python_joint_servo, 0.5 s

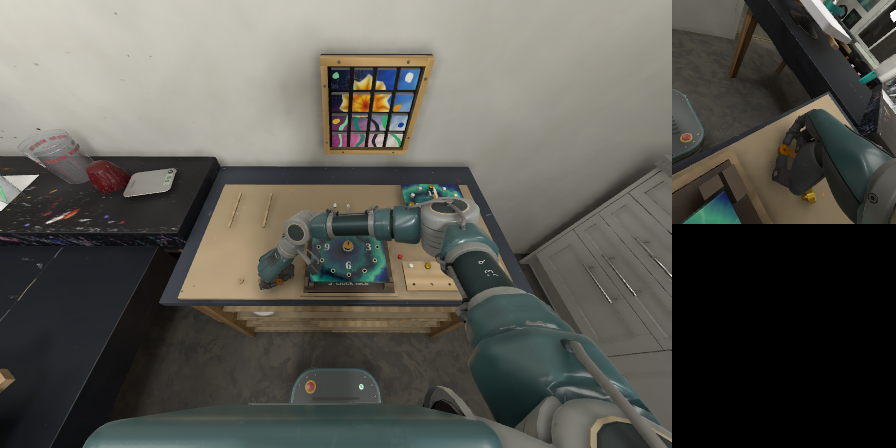R joints 67 11 -102 85 100 -47 -57, 379 167 810, -1 1 -100, -49 87 1, 8, tips 18 31 107, 18 61 108, 7 45 62, -10 43 56, -22 42 51. Torso joints 742. Base. Head 0 54. Camera 127 -1 1453, 59 0 -81, 0 -100 0
arm.servo_j([1.167, 0.200, -1.776, 1.489, 1.743, -0.820, -0.989])
arm.gripper.move(0.008)
arm.move_thumb(0.018, 0.031, 0.107)
arm.move_index(0.018, 0.061, 0.108)
arm.move_middle(0.007, 0.045, 0.062)
arm.move_ring(-0.010, 0.043, 0.056)
arm.move_little(-0.022, 0.042, 0.051)
torso.move(0.742)
base.move(0.000, 0.000, 0.000)
head.move(-0.001, 0.941)

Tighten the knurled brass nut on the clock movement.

arm.servo_j([1.177, 0.205, -1.771, 1.504, 1.743, -0.825, -0.976])
arm.gripper.move(0.020)
arm.move_thumb(0.016, 0.023, 0.107)
arm.move_index(0.016, 0.072, 0.107)
arm.move_middle(0.007, 0.043, 0.073)
arm.move_ring(-0.010, 0.041, 0.063)
arm.move_little(-0.022, 0.040, 0.056)
